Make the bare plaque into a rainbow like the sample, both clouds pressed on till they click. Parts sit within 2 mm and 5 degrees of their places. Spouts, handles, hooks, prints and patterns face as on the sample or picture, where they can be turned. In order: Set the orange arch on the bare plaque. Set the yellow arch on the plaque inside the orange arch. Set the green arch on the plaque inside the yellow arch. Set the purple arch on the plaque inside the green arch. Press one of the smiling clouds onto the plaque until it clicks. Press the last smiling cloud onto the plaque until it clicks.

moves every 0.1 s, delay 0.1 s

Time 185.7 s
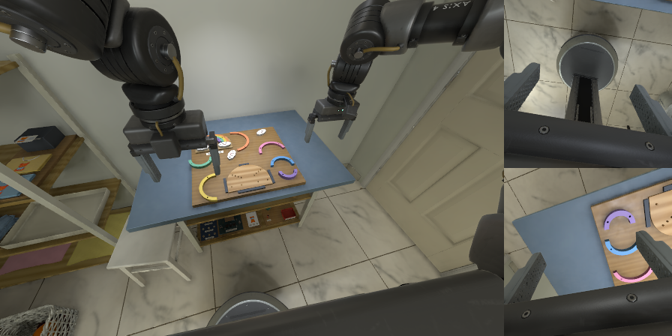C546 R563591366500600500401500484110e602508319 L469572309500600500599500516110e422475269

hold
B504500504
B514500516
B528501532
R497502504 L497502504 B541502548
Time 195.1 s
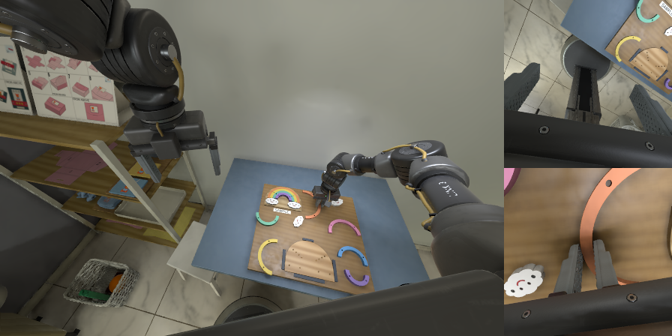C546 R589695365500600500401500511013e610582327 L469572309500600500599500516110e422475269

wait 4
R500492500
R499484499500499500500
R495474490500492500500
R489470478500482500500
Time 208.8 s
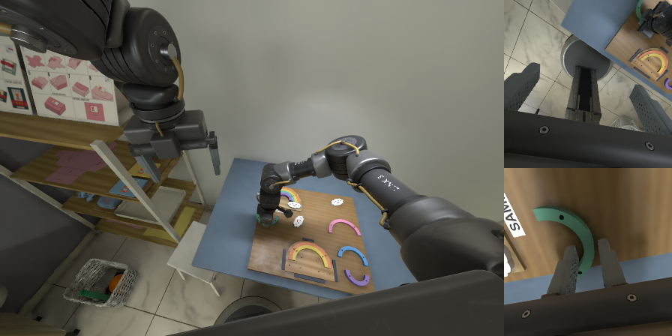C546 R519690339500600500480500402025e569586337 L469572309500600500599500516110e422475269

R500507500
R499504500
hold
hold
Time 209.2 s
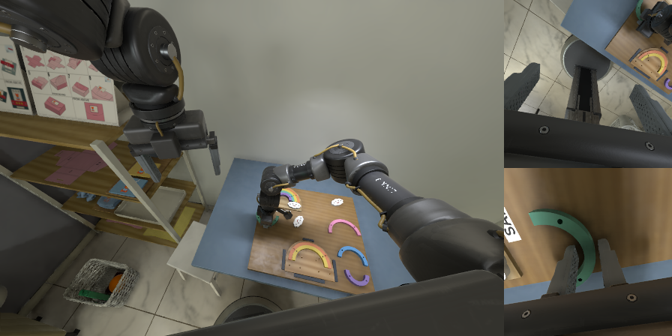C546 R519693339500600500480500402025e569588336 L469572309500600500599500516110e422475269

R500499500500500500481
hold
hold
hold
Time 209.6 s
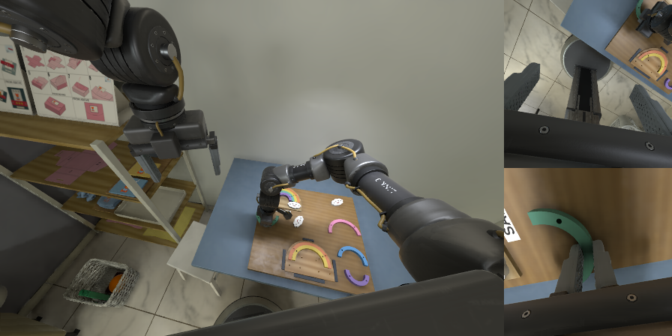C546 R519693339500600500481500402013e568588336 L469572309500600500599500516110e422475269

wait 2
R500494500
R501486500500499500500
R503475498500493500500e507479506
R507470495500486500500e510473507
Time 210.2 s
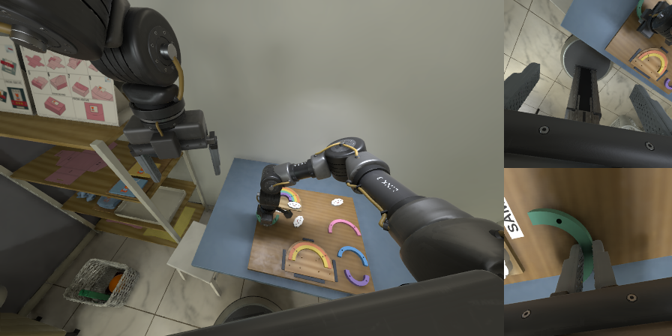C547 R519690339500600500481500402013e569587337 L469572309500600500599500516110e422475269

R513475490500474500500
R518486487500463500500
R521496485500457500500
R522500485500456500500
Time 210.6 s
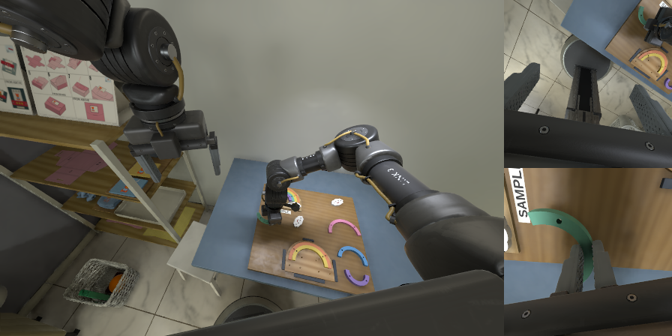C546 R524682336500600500518500402013e574578339 L469572309500600500599500516110e422475269

R521501485499456500500e513489501
R521500485500456500500
R520499485500456500500e515493499
R521499485500456500500e521501496
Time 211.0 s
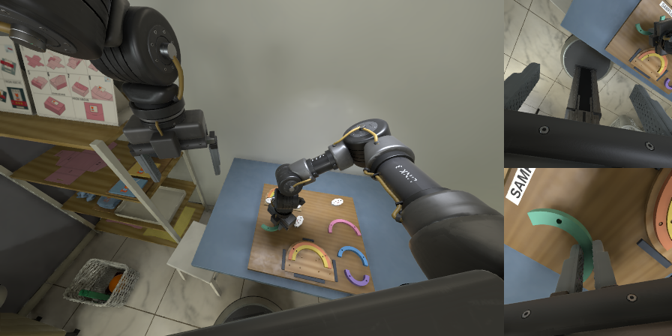C547 R532682330500600500568500427013e579574339 L469571309500600500599500516110e422475269

R521500485500456500500e520504495
R521501485500456500500e522506494
R521500485500456500500e523507493
R521500485500456500500e521502494
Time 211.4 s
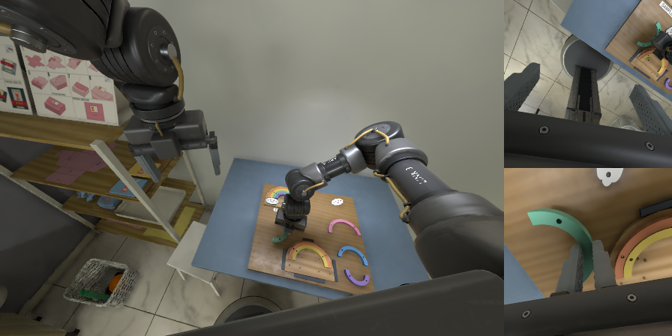C546 R540682325500600500597500476013e587575337 L469572309500600500599500516110e421475269

R521500485500456500500e523505492
R521500485500456500500e523506491
R521500485500456500500
R521500485500456500500e523505490
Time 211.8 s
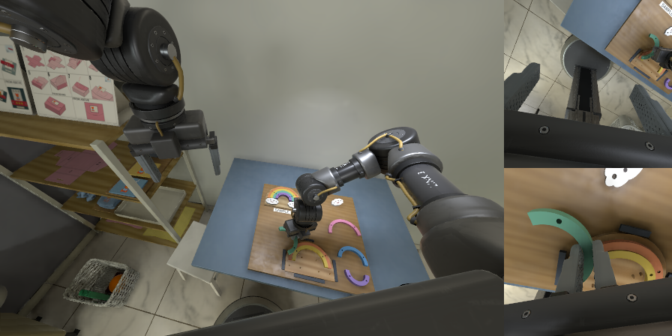C546 R547682320500600500597500526013e596577334 L469572309500600500599500516110e422475269

R521500485500455500500e524507488
R521500485500456500500
R520500486500457500500
R519501486500460500500
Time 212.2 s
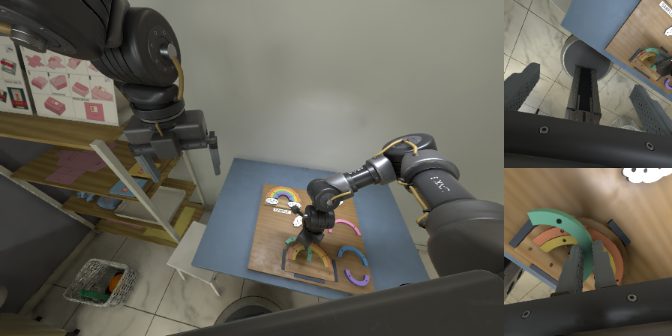C546 R556682313500600500561500579013e604579330 L469572309500600500599500516110e422475269

R516506488500465500500e517508488
R513510490500472500500e517514486
R507513495500483500500
R504512497
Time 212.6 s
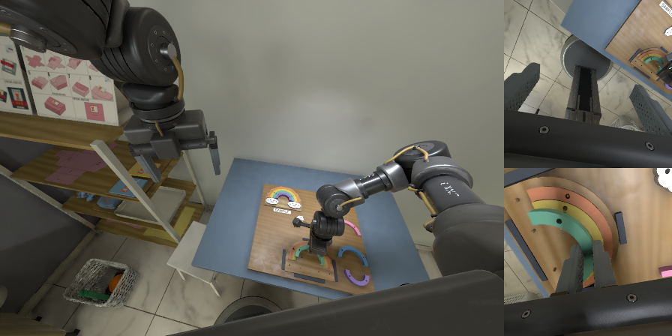C546 R561684310500600500526500597013e611582326 L469572309500600500599500516110e422475269

R501508500
R500503500500500500500
hold
hold
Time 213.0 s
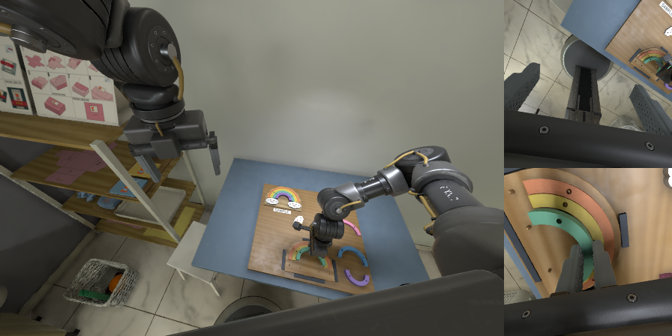C547 R562687309500600500520500598013e612584324 L469572309500600500599500516110e422475269

hold
R500501500
R500502499
R500504499
R500505499
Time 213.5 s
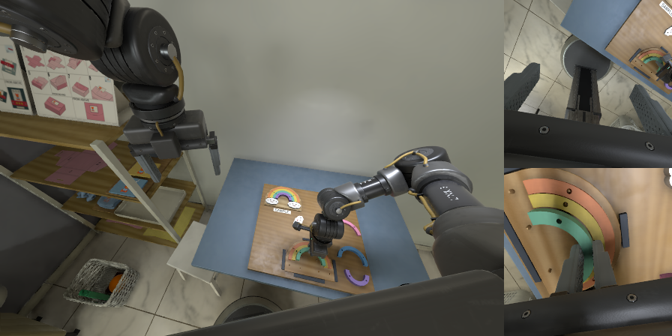C546 R562688309500600500520500598013e612585324 L469572309500600500599500516110e422475269

R500505500
R500505500
R500505501
R500505501
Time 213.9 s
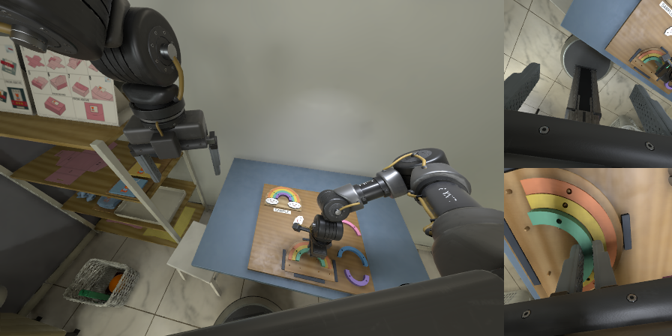C546 R562690309500600500520500598013e612586324 L469572309500600500599500516110e422475269

R500504500
hold
hold
hold
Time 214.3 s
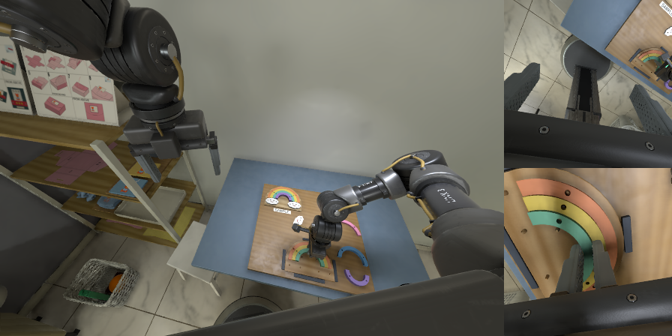C546 R562691309500600500520500598013e612587324 L469572309500600500599500516110e422475269

R500500500500499500512
hold
hold
hold
R500497500
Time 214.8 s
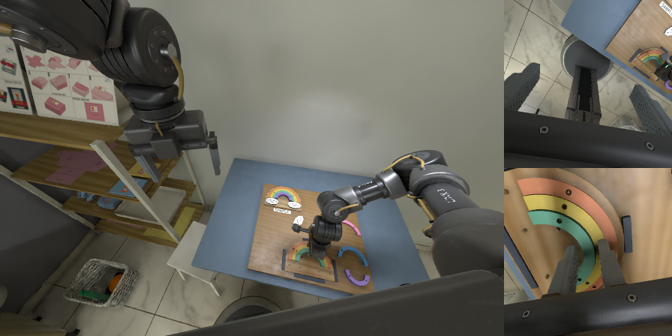C546 R562691309500600500519500598025e612587324 L469572309500600500599500516110e422475269

R500491499
R507487495500501500500
R518486487
R532489478500502500500
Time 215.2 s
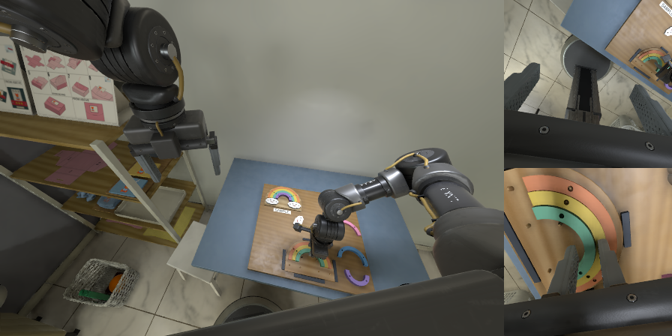C547 R564688308500600500520500598025e613585324 L469572309500600500599500516110e422475269

R541493471500502500500
R546498467500502500500e553499454
R547501466500502500500
R547502466500502500500
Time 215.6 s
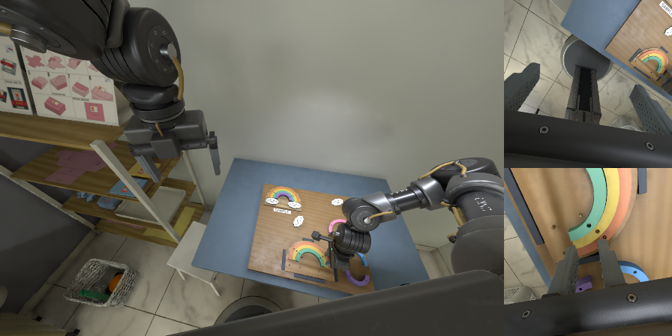C547 R576685299500600500522500598025e628583313 L469572309500600500599500516110e422475269

R545503468500503500500
R541503471
R535504475500502500500
R526503481
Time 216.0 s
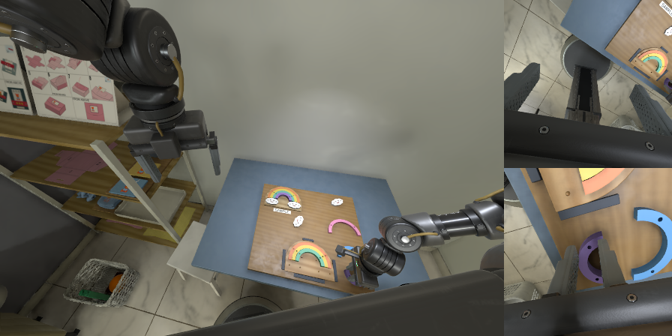C546 R595687286500600500525500597025e646580292 L469572309500600500599500516110e421475269

R517502488500501500500
R510501494
hold
hold
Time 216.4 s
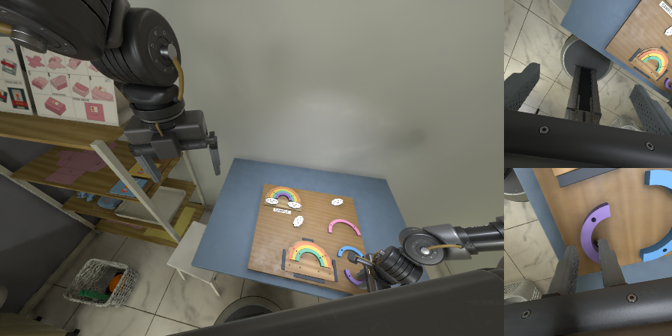C546 R601688281500600500526500597025e651577283 L469572309500600500599500516110e421475269

hold
hold
R499503499
R499506499
R499510499
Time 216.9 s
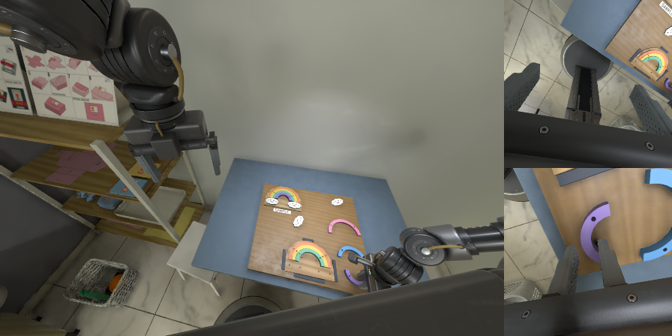C546 R601688281500600500526500597025e651577282 L469572309500600500599500516110e422475269

R500511499
R500510499
R500506499
hold
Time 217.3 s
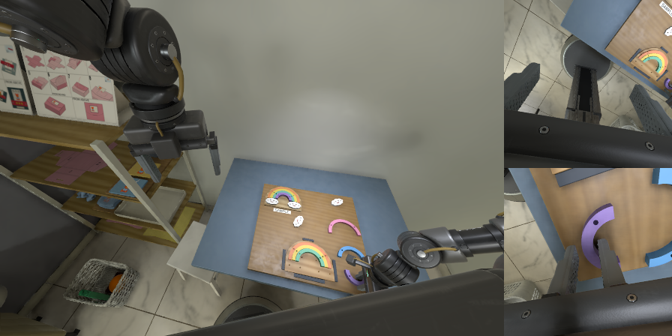C547 R601692281500600500526500597025e650579283 L469572309500600500599500516110e422475269

R500501500
hold
R500500500500500500482
hold
hold
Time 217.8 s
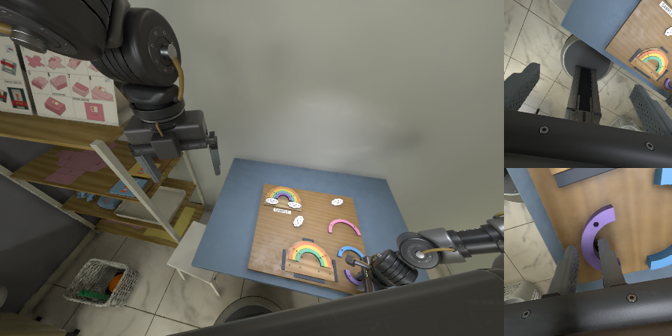C546 R601693281500600500526500597024e650580284 L469572309500600500599500516110e422475269

hold
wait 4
R500493500
R499485501500502500500
R496474503500509500500
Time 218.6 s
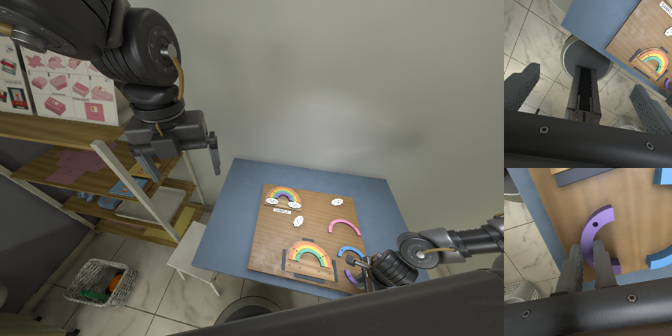C546 R601692281500600500526500597013e650579283 L469572309500600500599500516110e422475269

R491470505500518500500
R486476508500530500500
R482488511500539500500e489502523
R479497512499544500500
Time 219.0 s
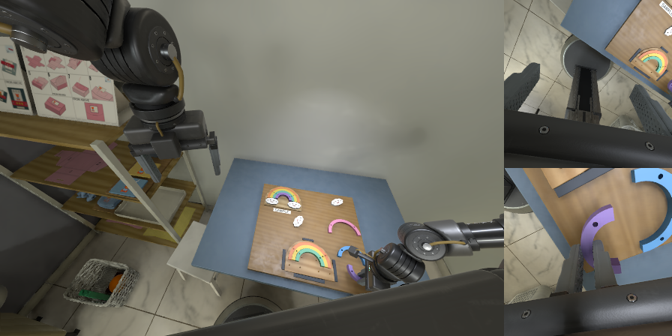C546 R599683282500600500540500592013e651575283 L469572309500600500599500516110e421475269

R479500513500546500500
R479500513500547500500
R479500512500547500500
R479500512500547500500
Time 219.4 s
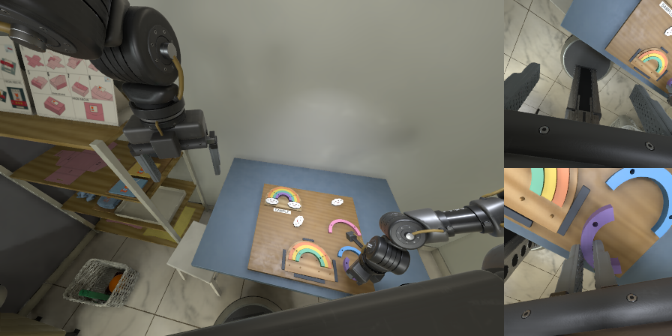C547 R591681287500600500587500549013e645578293 L469572309500600500599500516110e422475269

R478500512500547499500
R479500513500546499500e476505531
R478500514500547500500e475503529
R479500513500547500500
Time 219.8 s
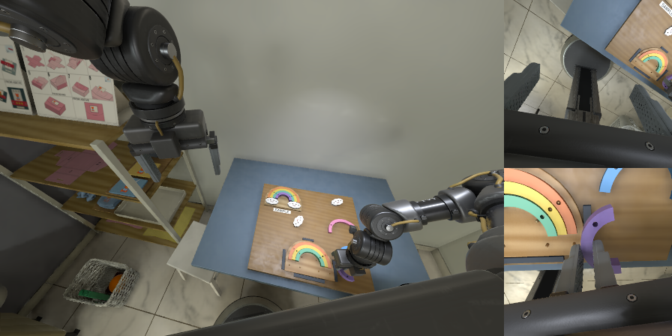C546 R583681292500600500600500491013e637582304 L469571309500600500599500516110e421475269

R479500512500547500500
R479500512500547500500
R479500513500547500500
R479499513500547500500e477502520
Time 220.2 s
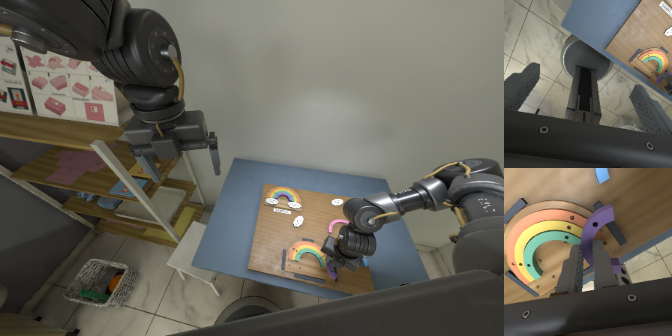C546 R575682297500600500577500436013e628583313 L469572309500600500599500516110e422475269

R479499513500547500500e478500520
R480500513500546500500e477500518
R481501511500544500500
R482504510500539500500
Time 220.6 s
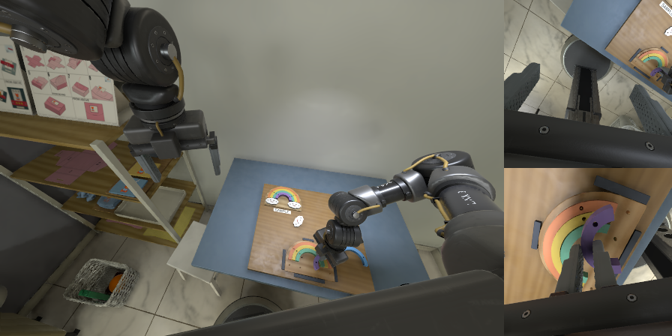C547 R567681302500600500527500404013e620584320 L469572309500600500599500516110e422475269

R485507508500532500500
R491510506500521500500
R496511503500512500500
R499509501
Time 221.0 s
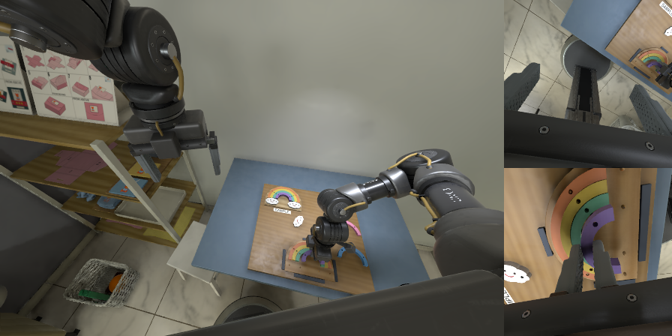C546 R562684305500600500484500401013e614586323 L469572309500600500599500516110e422475269

hold
hold
hold
R500500499
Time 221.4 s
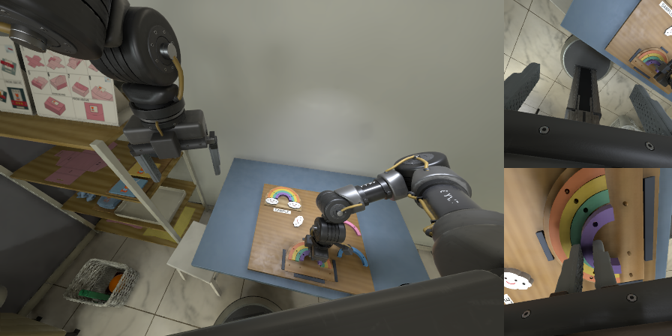C546 R561686305500600500480500402013e613588323 L469572309500600500599500516110e422475269

R500502499
R500504499
R500505499
R500506500
R500507500
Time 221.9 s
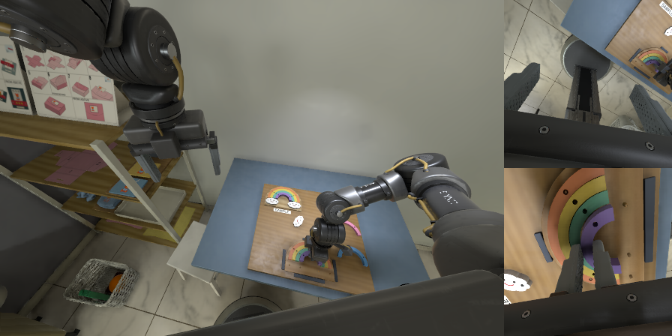C546 R561687305500600500481500402013e613588322 L469572309500600500599500516110e422475269

R500507501
R500506501
hold
R500502500
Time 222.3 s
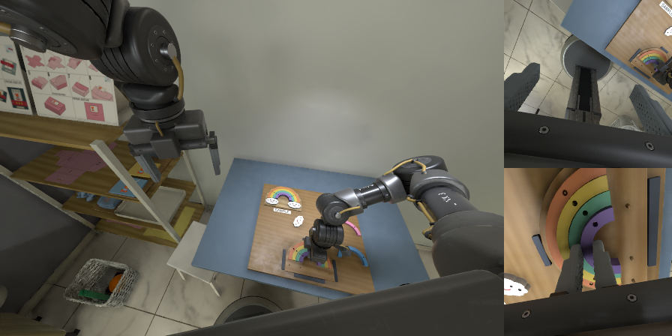C546 R561690305500600500481500402013e613590322 L469572309500600500599500516110e422475269

hold
hold
hold
R500499500500501500512
hold
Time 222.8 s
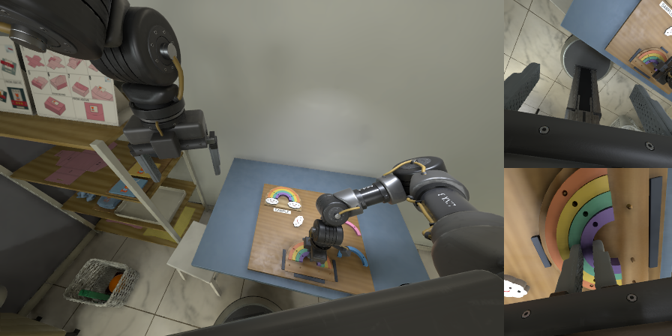C546 R561690305500600500481500402013e613590322 L469572309500600500599500516110e422475269

hold
R500500500
hold
hold
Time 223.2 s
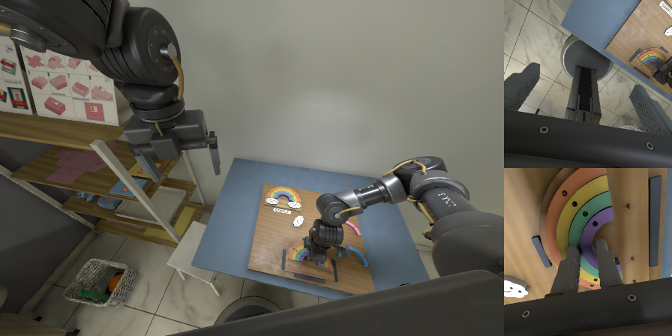C546 R561690305500600500480500402020e613590322 L469572309500600500599500516110e422475269

R500497500
R500492500
R499488509500503500540
R497488523500509500540e498484508
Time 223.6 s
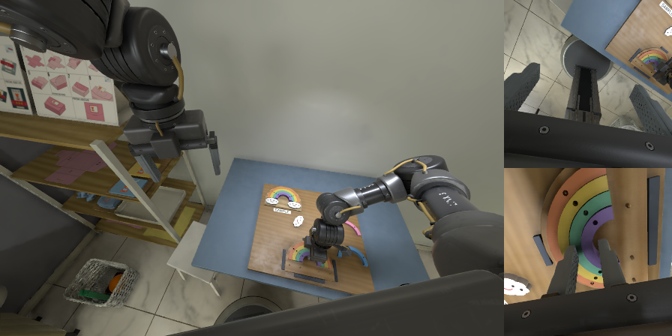C546 R561688305500600500480500402032e613590322 L469572309500600500599500516110e422475269

R495491539500516500538
R494496550500520500500
R494500554500522500500
R494502555500522500500
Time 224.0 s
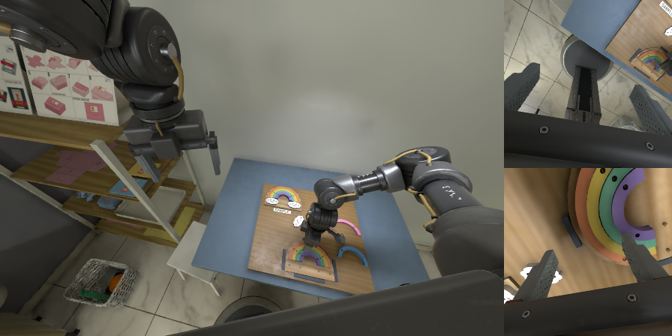C546 R560686320500600500460500408078e612584325 L469572309500600500599500516110e422475269

R495503550500521500500
R495504541500517500500e487497508
R496504531500513500500
R497503521501508500500
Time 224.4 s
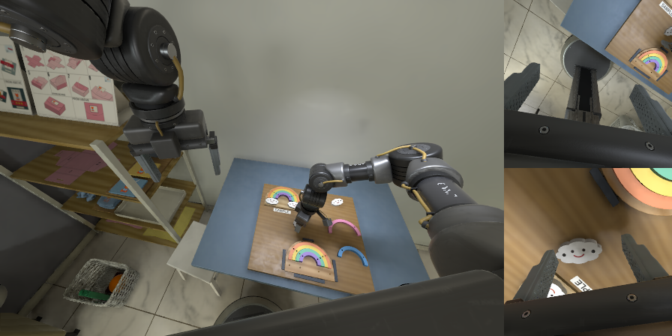C547 R558687338500600499438499421078e608583327 L469572309500600500599500516110e422475269

R498501512501505500500
hold
hold
hold
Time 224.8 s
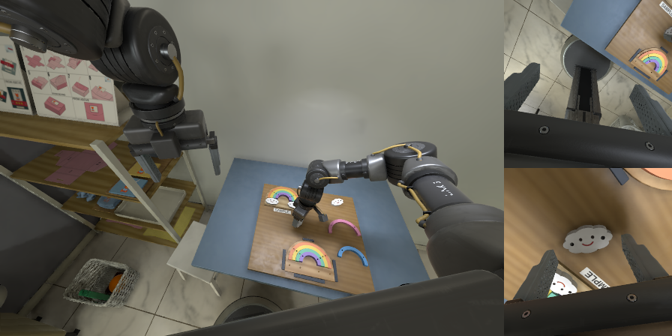C547 R557688342500600500433500425078e606583329 L469572309500600500599500516110e422475269

R500500500
R500501500
R501505500
R501510500
R501514500
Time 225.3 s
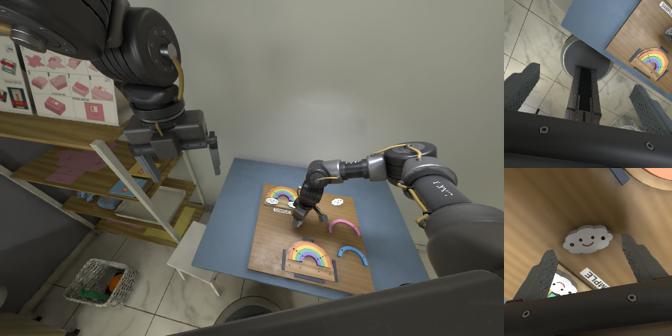C546 R557688342500600500434500425078e606584328 L469572309500600500599500516110e422475269

R501516500
R500513500
R500509500
R500504500
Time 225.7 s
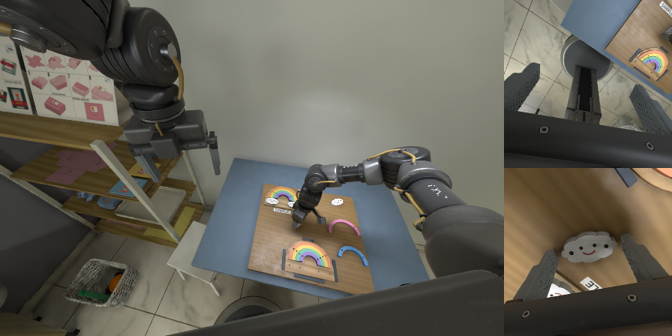C546 R557694342500600500434500425078e604587328 L469572309500600500599500516110e422475269

hold
R500500500
R500500500500500500474
hold
hold
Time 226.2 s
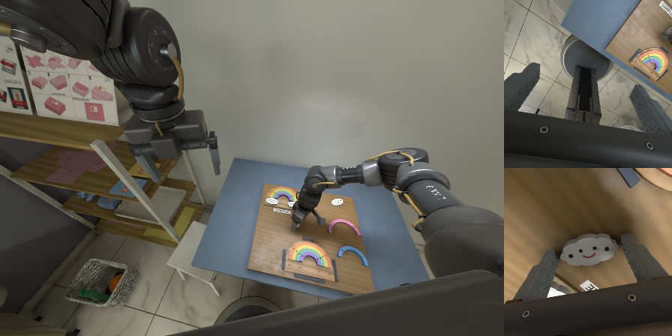C546 R558695343500600500434500425078e604588328 L469572309500600500599500516110e422475269

hold
hold
hold
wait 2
R500493500
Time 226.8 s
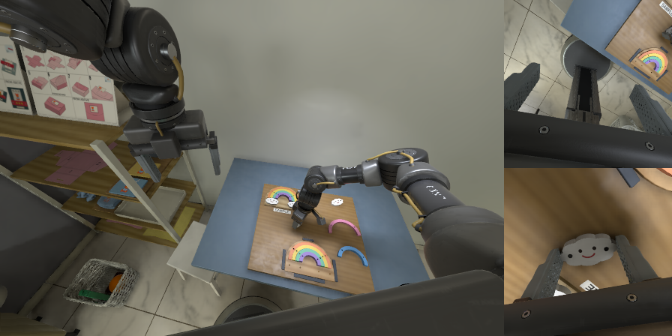C546 R558695343500600500434500425065e604588328 L469572309500600500599500516110e422475269

R500486499500499500500
R502475494500493500500
R504470485500484500500
R507475475500472500500e516480498
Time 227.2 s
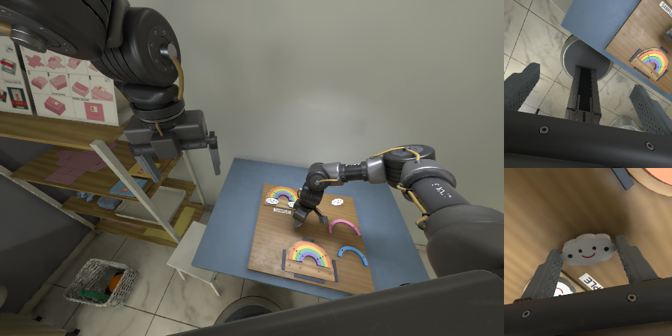C547 R558690342500600500436500423065e606585328 L469572309500600500599500516110e422475269

R509487466499463500500e515487496
R511497461499457500500e514494494
R511499460500455500500e515498492
R511500460500455500500e513500492
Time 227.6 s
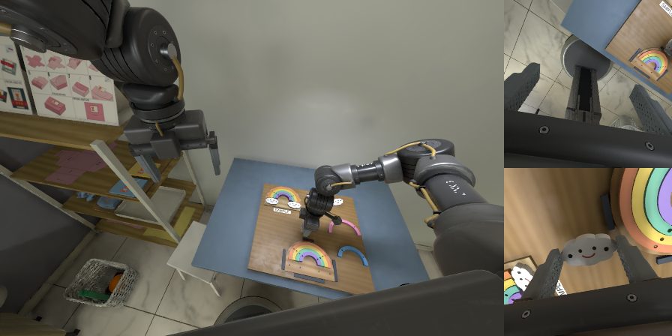C546 R561684331500600500474500404065e612580327 L469572309500600500599500516110e422475269

R511500461500456500500e512501492
R511501461499456500500e511503492
R511500461500456500500e511503492
R511500460500455500500
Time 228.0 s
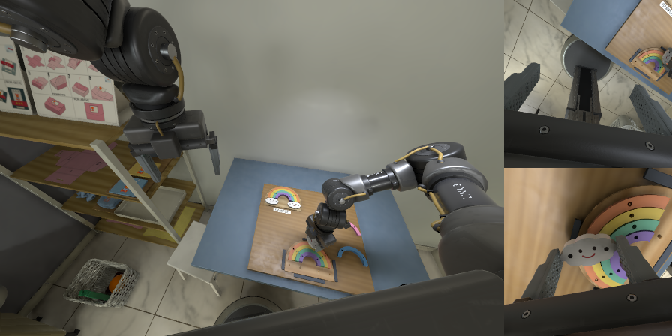C546 R566684314500600500538500408065e616580323 L469572309500600500599500516110e422475269

R511500460500455500500
R511500461499456500500e514513485
R511500463500457500500e515516482
R509503467500462500500
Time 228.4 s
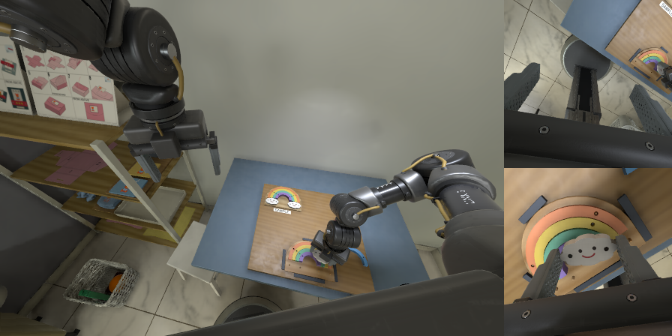C546 R570684299500600500583500444065e621583319 L469572309500600500599500516110e422475269

R507506473500469500500
R505509482500479500500
R503510490500488500500
R501507496500495500500
